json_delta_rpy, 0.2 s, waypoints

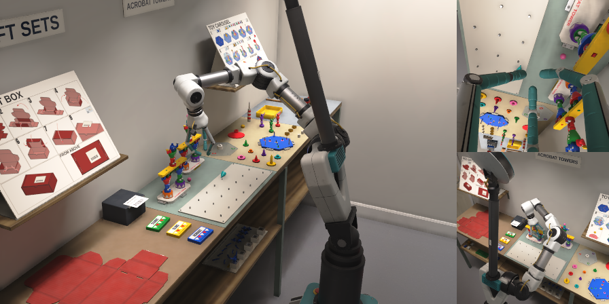R 604 -54 157, 0 -34 -94, 96 -26 9, 25, tips 0 -19 199, 17 10 199, -16 9 199. Camera -228 1682 1002, 35 -84 -40, -92 -39 0

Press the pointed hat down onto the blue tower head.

{"arm": {"position": {"x": -6.0, "y": -13.9, "z": -17.6}, "rotation": {"roll": -2.7, "pitch": -1.2, "yaw": -3.0}, "thumb": {"thumb_x": 0.0, "thumb_y": -0.5, "thumb_z": -0.1}, "index": {"index_x": 0.0, "index_y": 0.1, "index_z": -0.1}, "middle": {"middle_x": 0.1, "middle_y": 0.6, "middle_z": 0.2}}}
